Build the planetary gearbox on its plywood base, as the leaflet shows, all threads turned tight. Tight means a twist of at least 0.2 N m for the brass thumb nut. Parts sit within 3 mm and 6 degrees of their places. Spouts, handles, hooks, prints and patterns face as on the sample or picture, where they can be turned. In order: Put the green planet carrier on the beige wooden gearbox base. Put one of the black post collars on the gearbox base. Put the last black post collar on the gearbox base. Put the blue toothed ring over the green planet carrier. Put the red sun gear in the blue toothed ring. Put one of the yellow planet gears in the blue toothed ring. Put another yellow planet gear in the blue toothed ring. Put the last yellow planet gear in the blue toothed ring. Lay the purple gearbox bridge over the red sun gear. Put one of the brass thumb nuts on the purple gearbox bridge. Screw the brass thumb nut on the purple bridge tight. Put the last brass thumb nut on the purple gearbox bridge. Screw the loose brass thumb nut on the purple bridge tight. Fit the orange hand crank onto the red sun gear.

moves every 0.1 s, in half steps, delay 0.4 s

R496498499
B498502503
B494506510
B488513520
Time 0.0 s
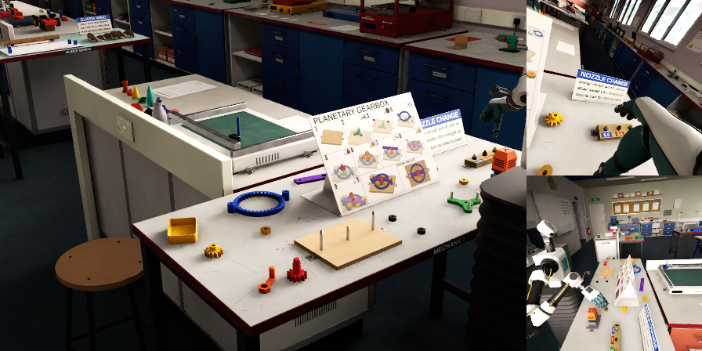C523 R686677762477596519494480598096t515488623i521606624m504606625r487607622l472604602e774660730

B481519529
B475525539
B470530547
B466534553
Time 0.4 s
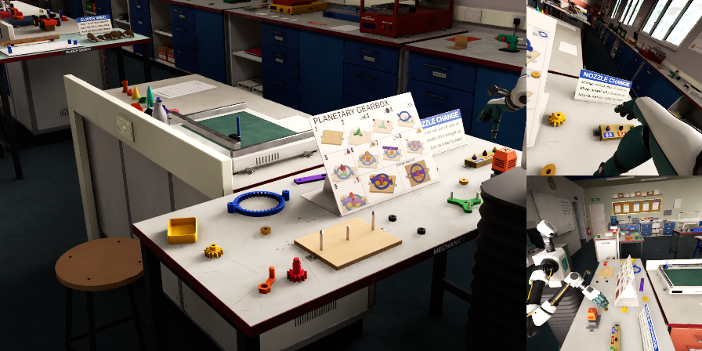C523 R682677759477596517492480598096t515488623i521606624m504606625r487607622l472604602e771660729

B462537558
B459539563
B458540566
B456541568
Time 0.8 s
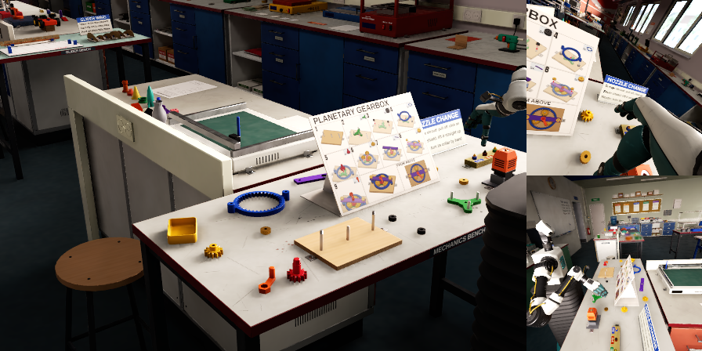C523 R665677738475596515479480596096t515488623i521606624m504606625r487607622l472604602e757660722

B457540565
B459539563
B461538560
B465535555
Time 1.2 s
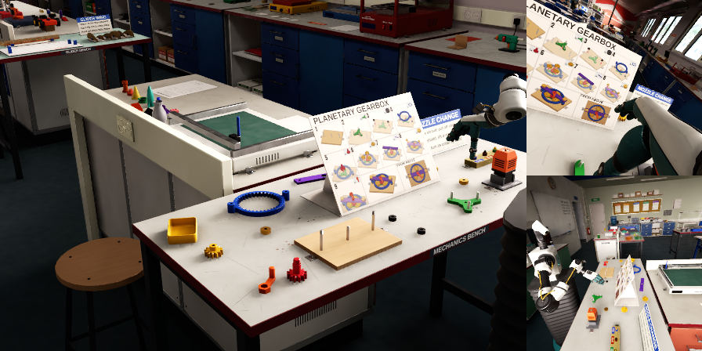C523 R644677703472596509459480589096t515488623i521606624m504606625r487607622l472604602e739660708

B470530548
B474525541
B480520531
B486514522
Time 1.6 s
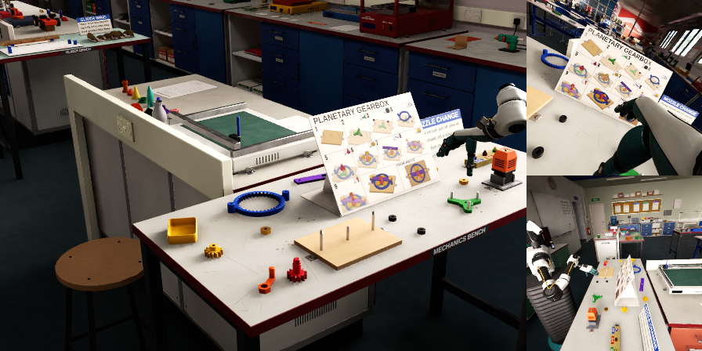C523 R633677671471596504444480580096t515488623i521606624m504606625r487607622l472604602e726659693

B493507511
hold
hold
hold
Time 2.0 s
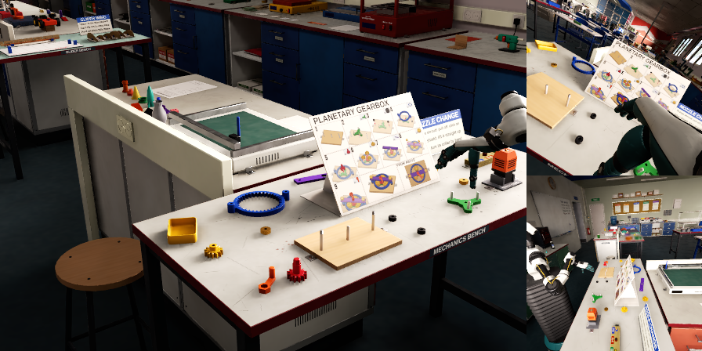C523 R630677655471596502438479575096t515488623i521606624m504606625r487607622l472604602e720659684

hold
hold
R500496494
Rr500499500
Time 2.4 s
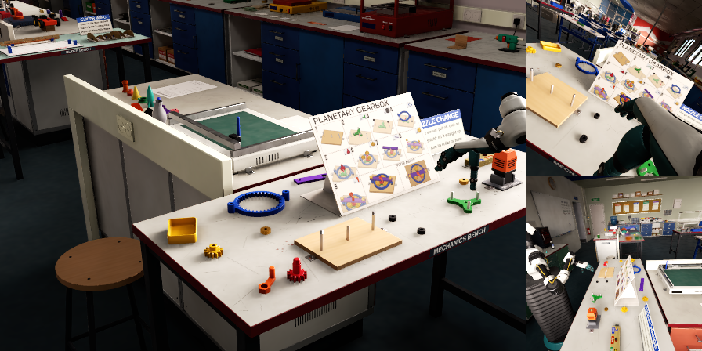C523 R629677656471596501437480575096t515488623i521606624m504606625r487607622l472604602e719659683

Ri501500500m501500500r500480501l501492504
Ri502500500m502500500r501448487l503463506
Rr502437457l507439486
Ri502500500r502457447l506445457
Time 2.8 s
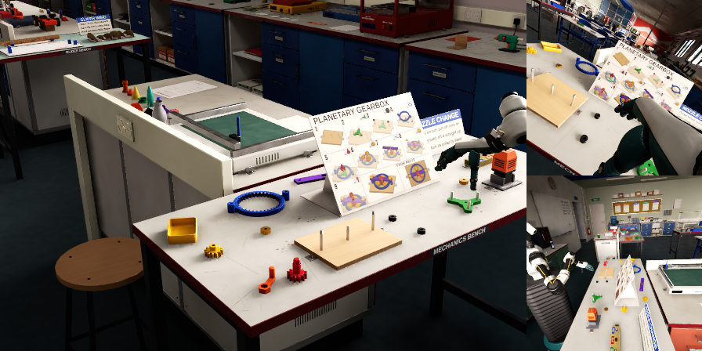C523 R629677656471596501437480575096t515488623i521606624m504606625r487606622l472604602e719659683

Rr502485460l505473453
Rr501498486
Rr500500498l500501493
Rr500500498l500500498
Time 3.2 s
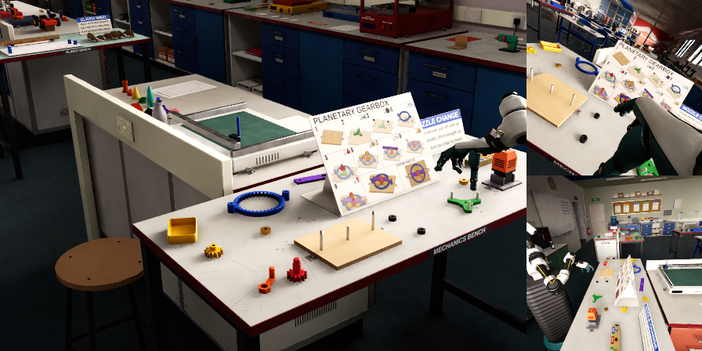C523 R629677656471596501437480575096t515488623i523605624m506606625r489541584l478543590e719659683

R497498495r500500498l500500498
R496502488496498501500r500500498l500500498
R492506479489498503500r500500498
R491512470482496503500
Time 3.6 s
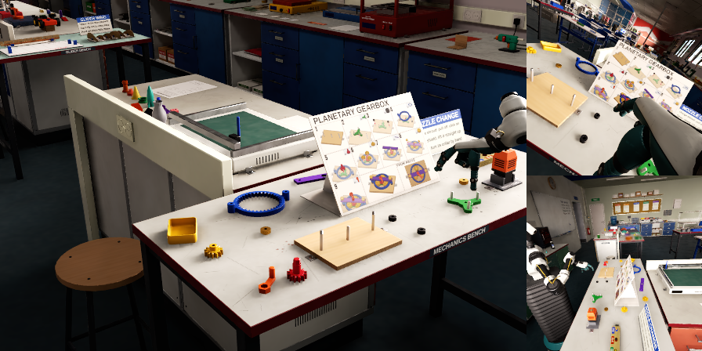C523 R629677656471596501437480575096t515488623i524605624m506606625r490540569l479539562e719659683

R490516461477496505500
R488518452470494507500
R488520441464494507500
R486520434458496507500
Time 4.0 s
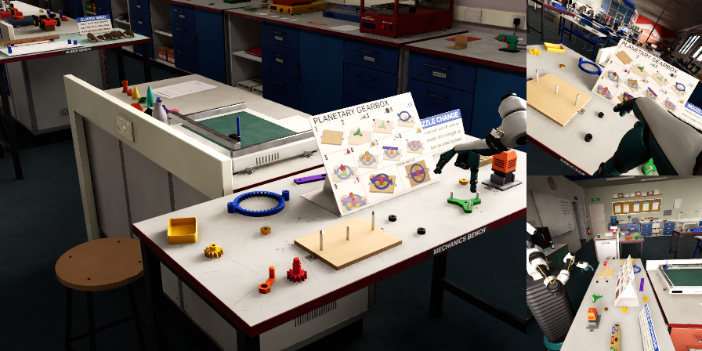C523 R628679651469595492436486575096t515488623i524605624m506606625r490540566l479539560e719661682

R487516426451496509500
R488512422444498509500
R489506418437502511500
R490498417429504510500
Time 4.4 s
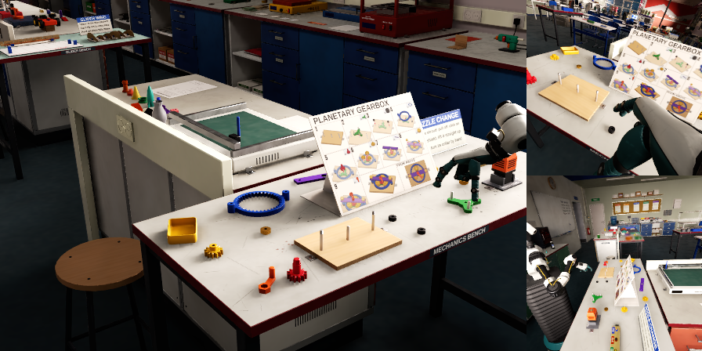C523 R625683638465587466434503575096t515488623i524605624m506606625r490540566l479539560e720666679

R491488419423508508500
R488476427418512507500
R487466439411516507500
R486458453406522505500
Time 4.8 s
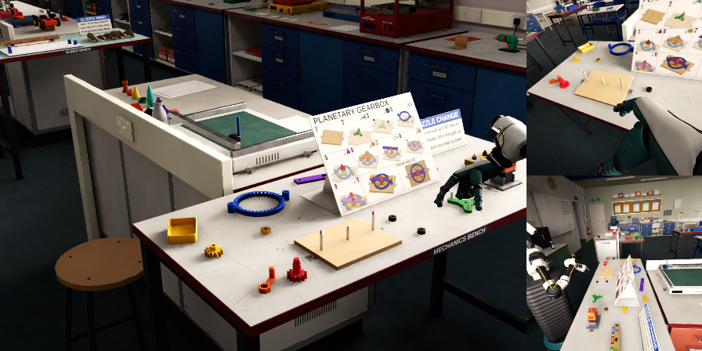C523 R623683620458559431434532568096t515488623i524605624m506606625r490540566l479539560e724673675

R486452472402526503500
R484448491396530502500
R484448511394532501500
R487450532391534500500
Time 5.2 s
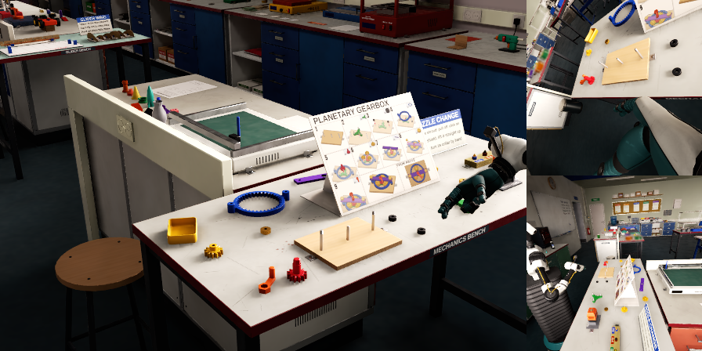C523 R621676609448514416438562548096t515488623i524605624m506606625r490540566l479539560e728681667

R489456553388536501500
R494468570386538500500
R502480583384538502500
R512494592382536505500
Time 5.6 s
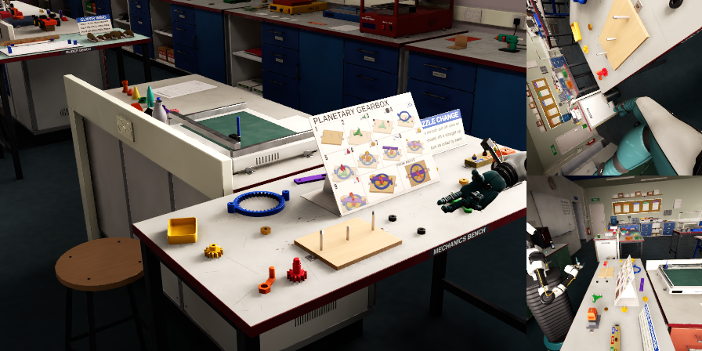C523 R617663612431456443444583503096t515488623i524605624m506606625r490540566l479539560e735688658

R520510599384538508500e535528432
R529526598389538512500
R538538597391540517500
R547552593397542519500
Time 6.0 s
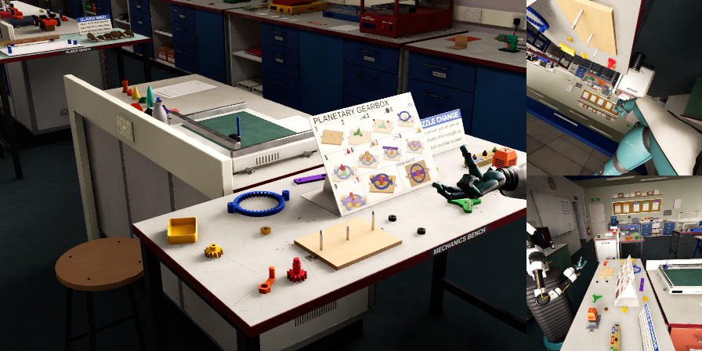C523 R617658632425434511437563455096t515488623i524605624m506606625r490540566l479539560e743692648

R557564584403542521500
R562572573410542523500
R567574564418544526500
R571576553424544526500
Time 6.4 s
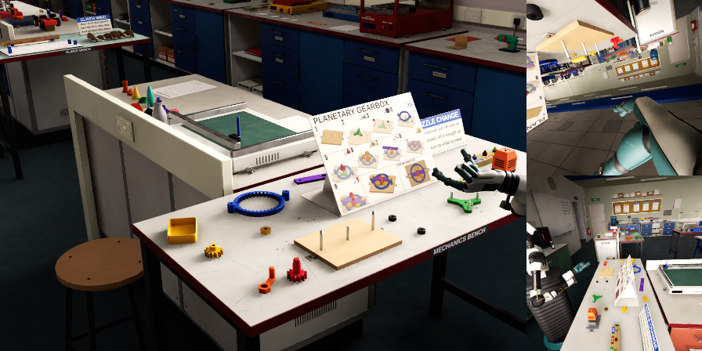C523 R628670658447468578416507446096t515488623i524605624m506606625r490540566l479539560e749696636

R573576541432544526500
R572570530441544525500
R570566523448544523500
R565560515456540519500
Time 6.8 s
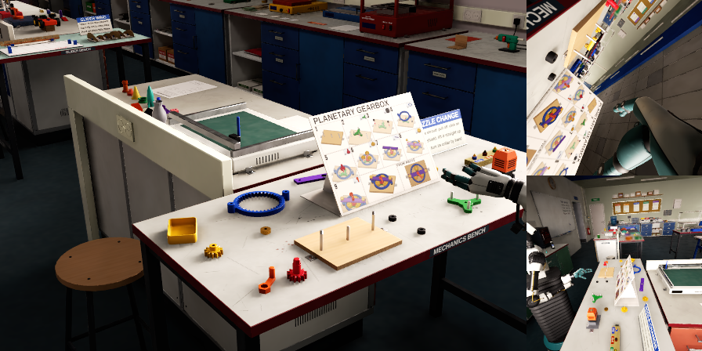C523 R642686671473509596407472476096t515488623i524605624m506606625r490540566l479539560e755696626

R558554509465536518500
R554546503472534516500
R546538501477530513500
R539530498480524510500
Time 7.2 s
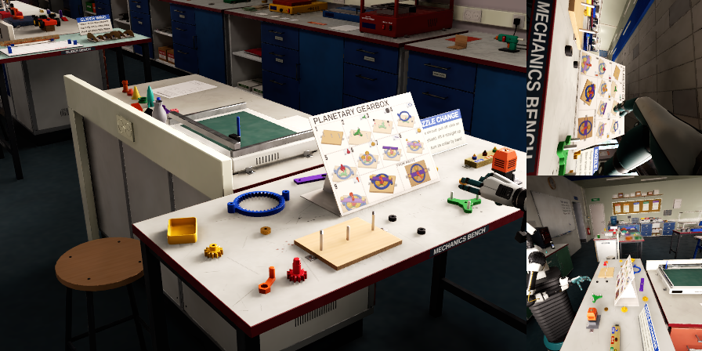C523 R658702676497543590413455518096t515488623i524605624m506606625r490540566l479539560e759695617

R530522497485518506500
R520512498492512504500
R509506499495508503500
hold
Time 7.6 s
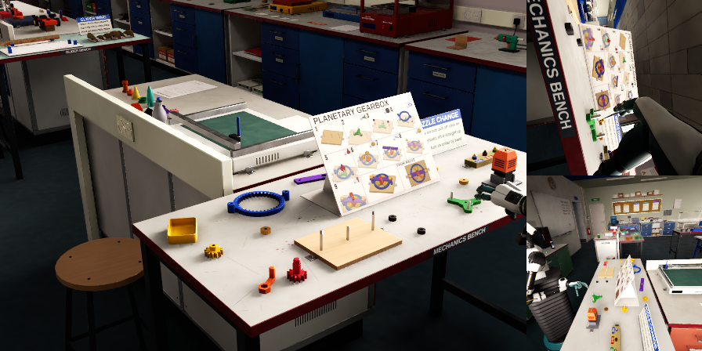C523 R669711676510559580424452545096t515488623i524605624m506606625r490540566l479539560e761695612

R496498499500500500500
hold
hold
hold
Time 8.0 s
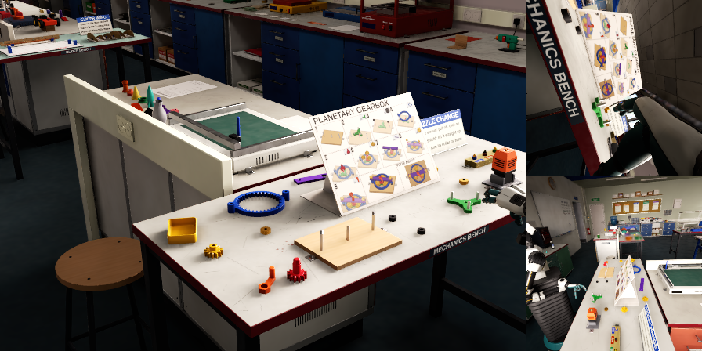C523 R673714676513563576429453552096t515488623i524605624m506606625r490540566l479539560e762694610

hold
R495496496
R495494496
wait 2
R496498501t500501500i500499500m500499500
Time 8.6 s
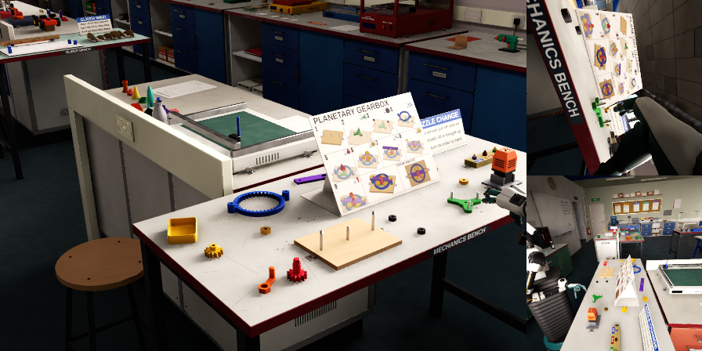C523 R672714676513563577428453551096t515488623i524605624m506606625r490540566l479539560e762694610

R492494506496506501500t500505501i500494501m500495500
R487488513489510501500i500495501
R482482522483516501500t500504501m500495500
R479480527479520501500t500506501i500497500m500499500l500500499
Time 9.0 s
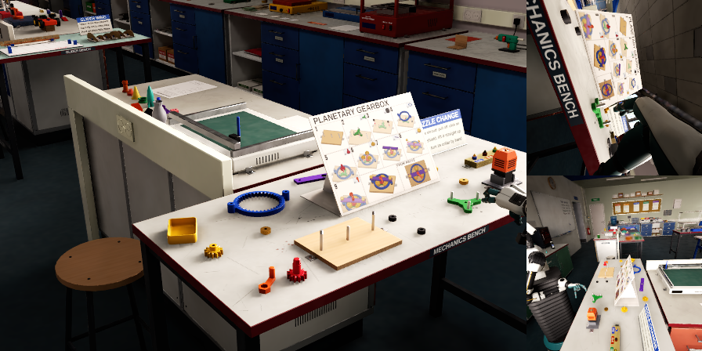C523 R672713676513563576429453552096t515488623i524604625m506606625r490540566l479539560e761695610

R475478532473522504500t500501500i500499500m500499500l501500500
R474478534471524505500
R476478534472526508500i500502500
R476482534473526510500t500499500i500501500
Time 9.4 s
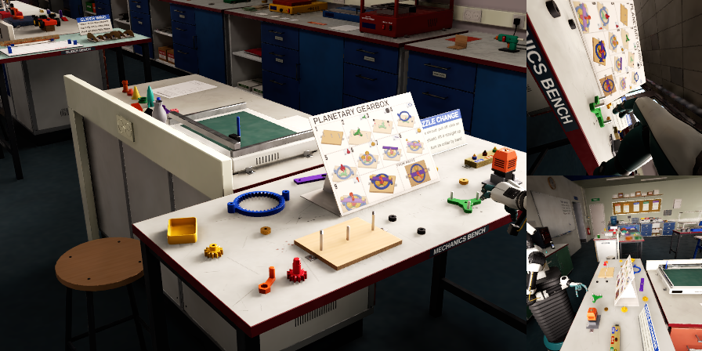C523 R670711680520571567435458563092t515494624i524599625m506601625r490540566l479539560e752700615

R476484534475528513500
R479486533477528513500
R479488531479528514500
R479490531478526516500
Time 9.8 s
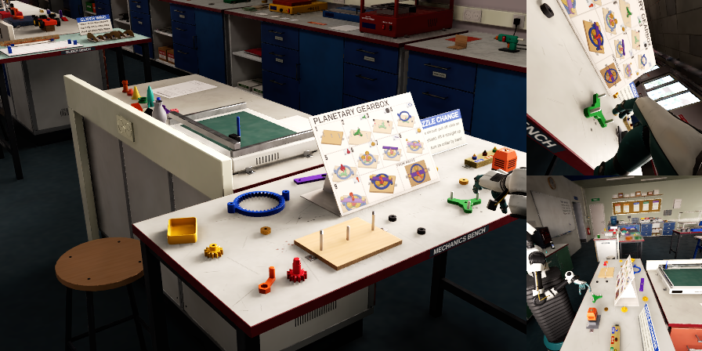C523 R665708688525586545452471583092t515494624i524600625m506601625r490540566l479539560e739702631

R479494531480526516500
R481494532479528518500
R482498530481528519500
R482498528483528520500
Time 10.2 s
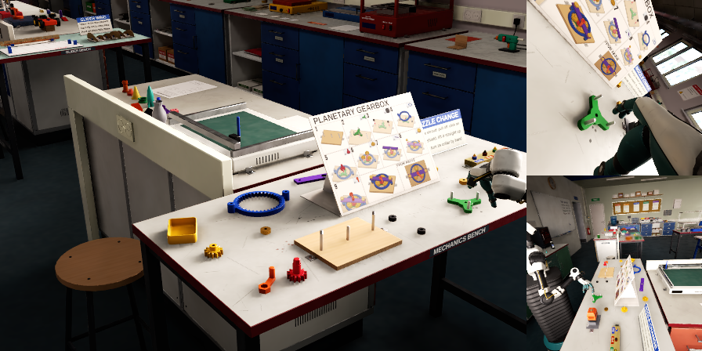C523 R661707693523593527470480593092t515494624i524600625m506601625r490540566l479539560e731697648

R484500524486526518500
R486500523487524519500
R487500519491520516500
R489500513494516513500
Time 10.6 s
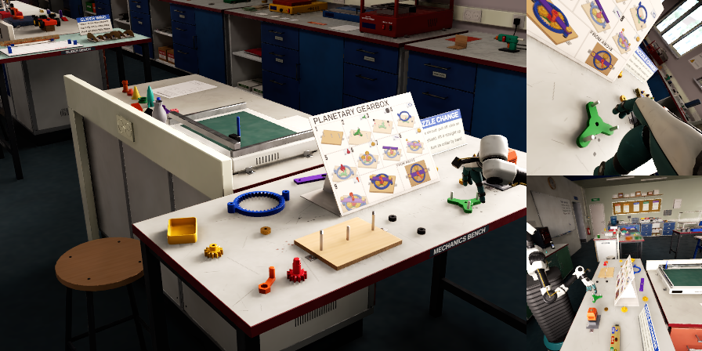C523 R657707699514599510491491599092t515494624i524600625m506601625r490540566l479539560e729687661

R491500508497512509500
R494498504498508506500
R496498501499504504500
hold
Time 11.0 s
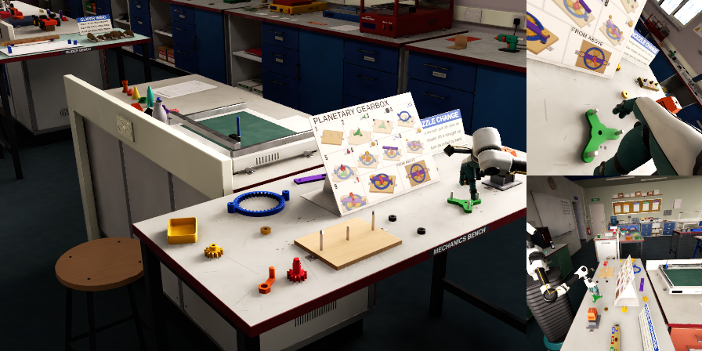C523 R654708703503600501507499600092t515494624i524600625m506601625r490540566l479539560e729680668

hold
hold
R499512497
R501526496
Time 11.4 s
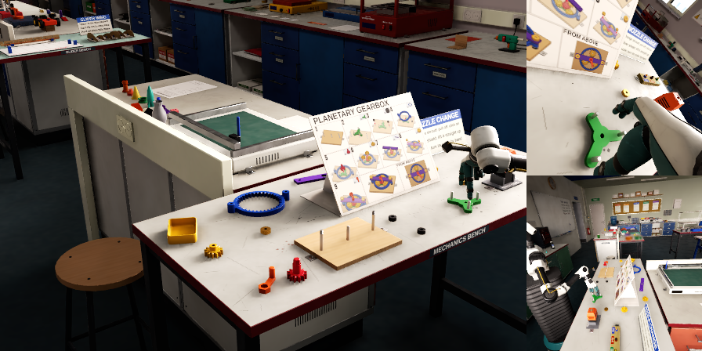C523 R654708704500600500511500599092t515494624i524600625m506601625r490540566l479539560e729679669

R502534494
R499532496
R499526496500498500500
R499516497
R499508497
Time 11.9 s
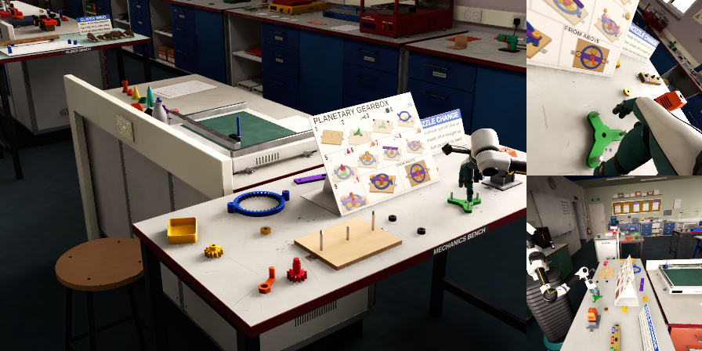C523 R654711704500600500511500599092t515494624i524600625m506601625r490540566l479539560e729682666

hold
hold
hold
hold
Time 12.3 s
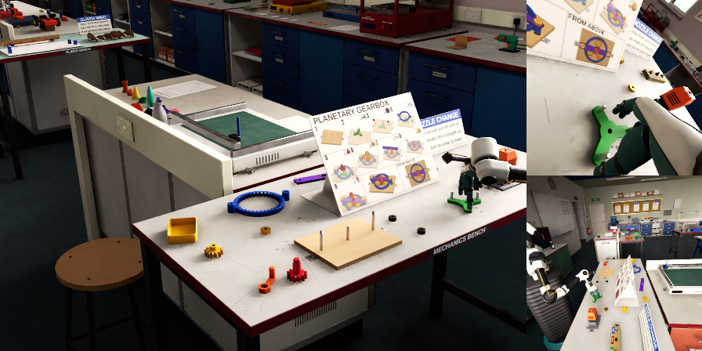C523 R654717704500600500510500599092t515494624i524600625m506601625r490540566l479539560e729686663

hold
R501496498
hold
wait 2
R499498497
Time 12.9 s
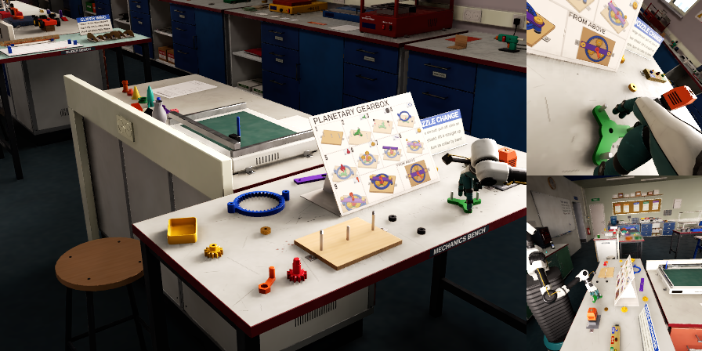C523 R654717704500600500510500599092t515494624i524600625m506601625r490540566l479539560e730686663

R499502497
R499504497
R499506497
R498506499
R498508499
R498506499
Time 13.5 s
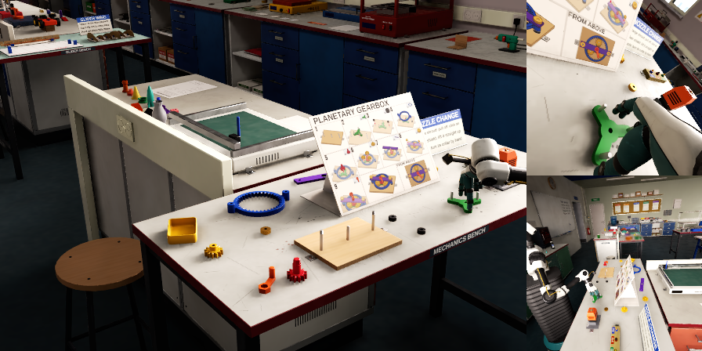C523 R654718704500600500510500599092t515494624i524600625m506601625r490540566l479539560e730686663

R499506497
R499506497
R499508497
R501508498
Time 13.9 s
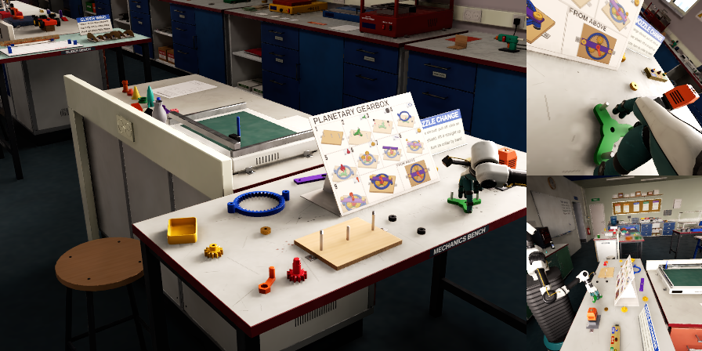C523 R654719704500600500510500599092t515494624i524600625m506601625r490540566l479539560e730687661

R499496497m501499500
hold
hold
hold
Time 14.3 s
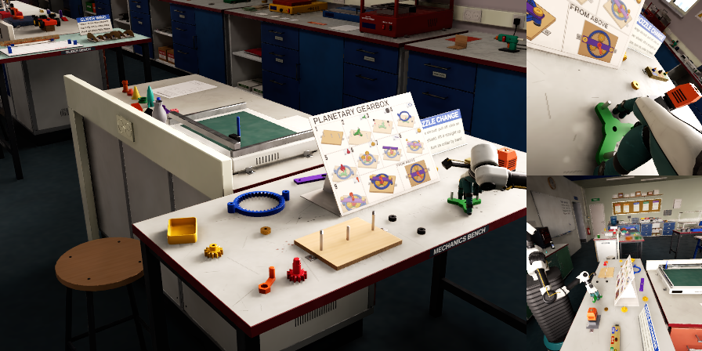C523 R654721704500600501510499599092t515494624i524600625m506601625r490540566l479539560e729688660

hold
hold
R499500497
R499504497
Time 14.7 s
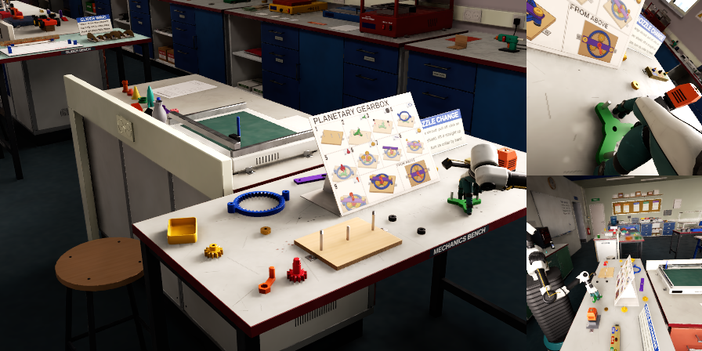C523 R654721704500600500510500599091t515494624i524600625m507599625r490540566l479539560e729688660

hold
Rm500501501
hold
Rm499501501
Rt500506500i500494500m499494500
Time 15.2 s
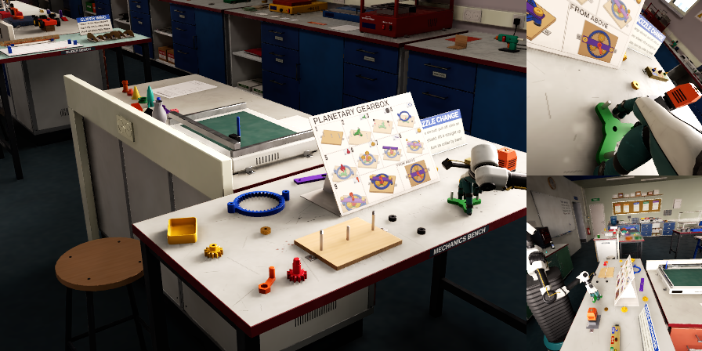C523 R654721704500600501510499599092t515494624i524600625m507600625r490540566l479539560e729688660

Rt500512500i500488500m500488500
Rt500512500i500488500
Rt500502500i500501500m500499500
Rt500504501i499500501m500501501r500501499l500500499
R499502496t501509502i499497501m500499501r500500497l500500497
Rt501509501m500498500
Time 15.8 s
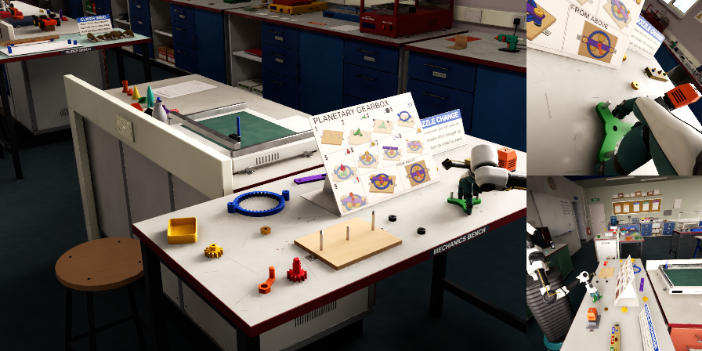C523 R654721704500600501510499599079t515500624i524592625m506594625r490540566l479539560e729688660

Rt501509500i500495500m500495500r500500497l501500497
Rr500500497l501501497
Rr500500497
Rt500510500i500494500m499495500r500500497l500500498
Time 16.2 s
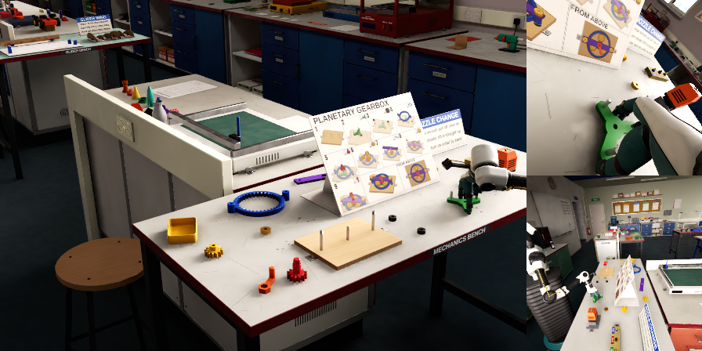C523 R654721704500600501510499599077t515502625i523593626m507594625r490540564l479539557e729688660

R499500497m499494500r500500497l500500498
R496484494498498499500
R488466492500494500500
R470456484499484502500t501511500r500501498l500501498
R452462474499474502500
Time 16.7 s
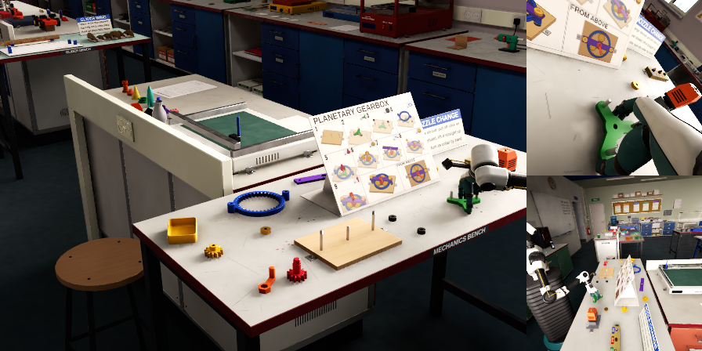C523 R654721704500600501510499599076t515502624i524592625m507593625r490540560l479540554e729688660

R438464465499466502500
R432468463499464502500m500495500r499501499l500501499
R428468462499462502500
R428470462499462502500
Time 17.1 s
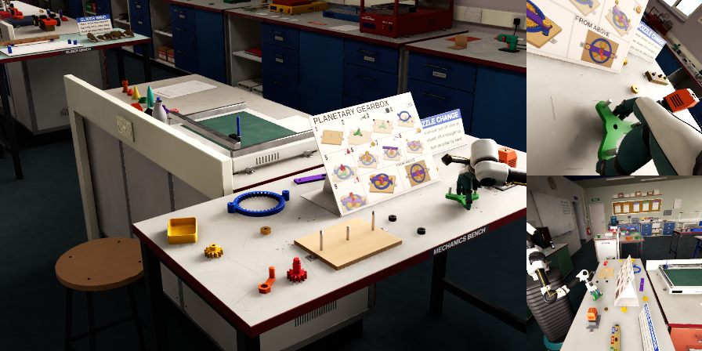C523 R650715702499600500502500600075t515502624i524592625m506592625r491540558l479540552e726689660

R429470460499462502500r500502499
R429472460499462502500
R427472459497462501500
R425470458497462501500
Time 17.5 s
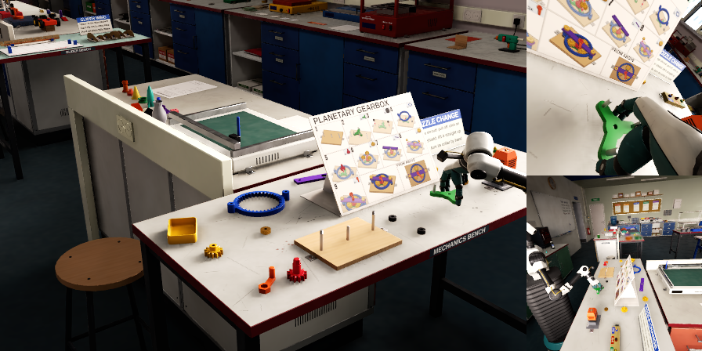C523 R636709695498600499476501597075t515502624i524592625m506592625r490541556l478541551e712696653

R422470455500460500500
R422470455500460500500
R423472453500462500500
R423474453501462498500
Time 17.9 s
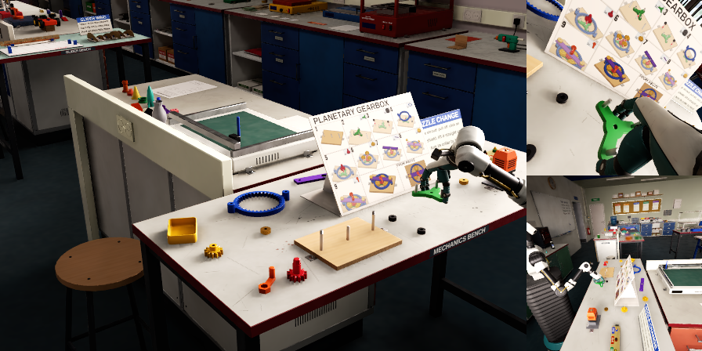C523 R621703687498600497451502587075t515502624i524592625m506592625r490543556l478542551e696698645

R421478451503462499500
R423480452502462501500
R423486452502462501500
R427492453502462501500
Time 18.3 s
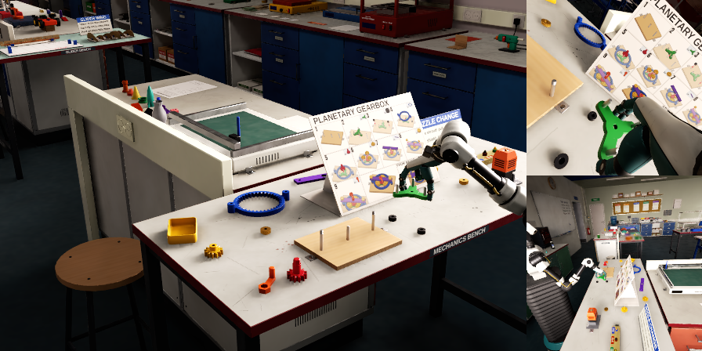C523 R603698677501600496426503567075t515502624i524592625m506592625r490543556l478542551e679696636

R427500453502462501500
R429506453501462503500
R432512452501462503500
R435514453501464503500
